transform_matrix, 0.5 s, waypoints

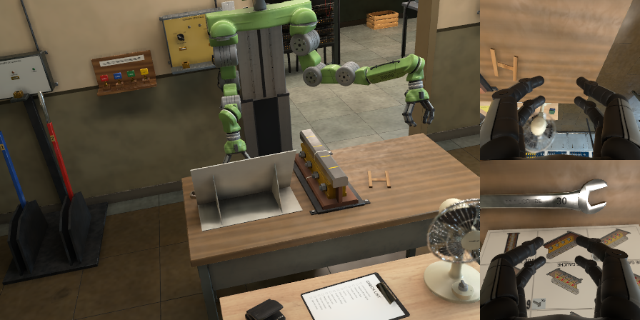R 535 -250 116, 26 0 -97, 0 100 0, 49, tips 18 -33 146, 18 33 147, -18 33 146, -18 -33 147. L 536 571 201, 34 0 -94, -1 100 0, 50, tips 18 33 147, 18 -33 147, -18 -33 146, -18 33 147. Base. Camera 2200 -404 1099, -87 9 -48, 16 98 -12
right matrix: -0.966 -0.002 0.258 0.535 -0.001 1.000 0.002 -0.250 -0.258 0.002 -0.966 0.116; gripper: 0.049; thumb: 0.018 -0.033 0.146; index: 0.018 0.033 0.147; middle: -0.018 0.033 0.146; ring: -0.018 -0.033 0.147
left matrix: -0.939 -0.011 0.342 0.536 -0.010 1.000 0.003 0.571 -0.342 -0.001 -0.940 0.201; gripper: 0.050; thumb: 0.018 0.033 0.147; index: 0.018 -0.033 0.147; middle: -0.018 -0.033 0.146; ring: -0.018 0.033 0.147
base: 0.000 0.000 0.000

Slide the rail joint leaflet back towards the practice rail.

done
